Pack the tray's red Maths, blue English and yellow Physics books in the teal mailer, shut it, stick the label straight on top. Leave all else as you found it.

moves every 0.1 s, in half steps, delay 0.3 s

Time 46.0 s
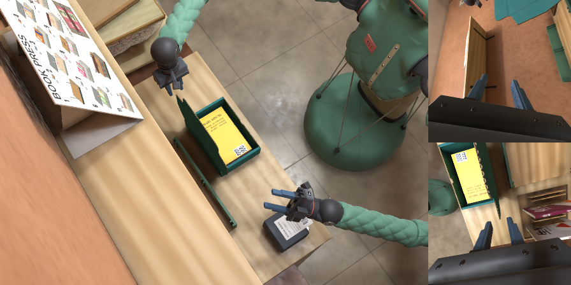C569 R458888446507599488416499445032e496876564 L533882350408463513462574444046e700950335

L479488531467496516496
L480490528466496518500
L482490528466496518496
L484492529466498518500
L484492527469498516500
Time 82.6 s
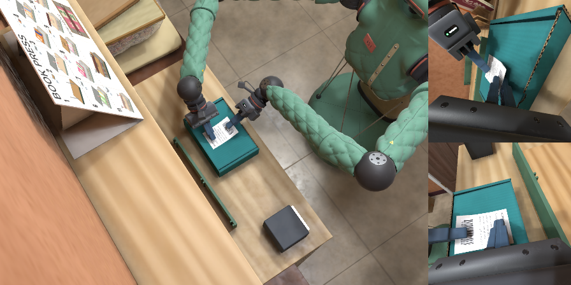C569 R490929417537574443416500446000e495903571 L504928428430554454545584530010e613849361

R504502501 L531474515500500500514
R511492505 L547458509
R520484512 L559444498500500500522
R536486520 L567436481e557466472
R546498527 L571438468500500500522e570468465
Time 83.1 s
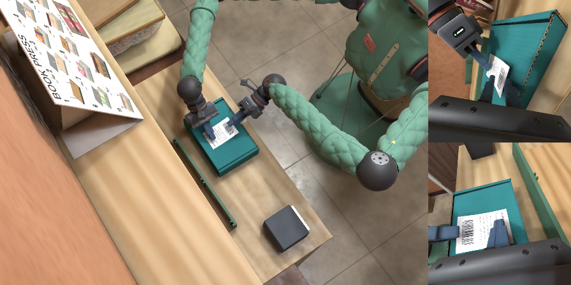C569 R490929417537573443416500446000e495904571 L507925430430554454545584529026e614847361

R534510520 L564450456e574482458
R514514508 L554464447501500498516e574496458
R502510501 L546474446e569500461
L537480456e554502471
L522486473
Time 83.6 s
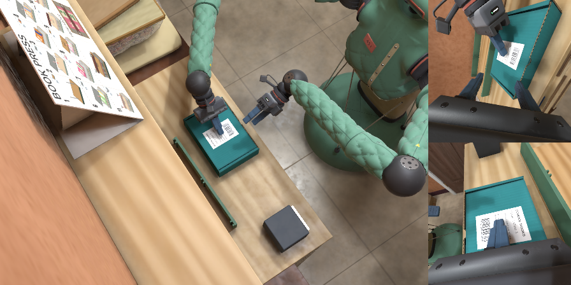C569 R498929422537574443416500446000e496903577 L524911424429554454545584529069e631838353

R502500501 L511492491
R507492506
R518484511 L502498501
R535486522
R546496527
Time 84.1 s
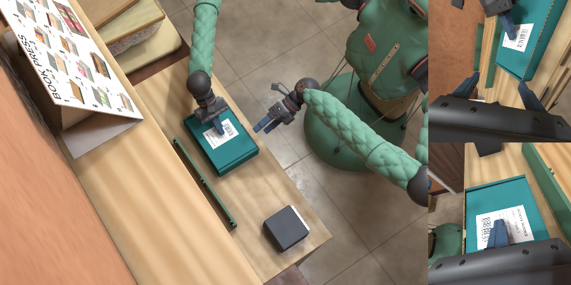C569 R498930422537574443416500445000e496904577 L531906415430555455546584529084e645837346

R534508520
R516514509
hold
R502502499
hold
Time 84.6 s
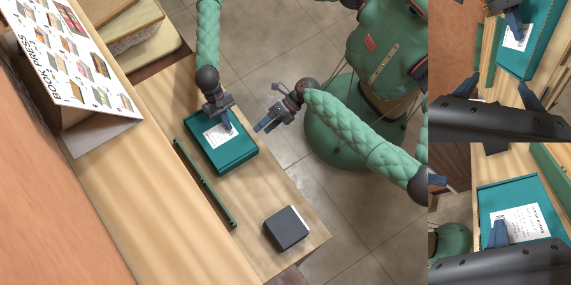C569 R505929427537574443416500446000e497903583 L532906415430555454546584529084e645837346

R502498499502500501510
R499482502502500501507
R495460509499500502529
R489434526
R482418543500500500540e503470526
R476424566500500500538e508474539
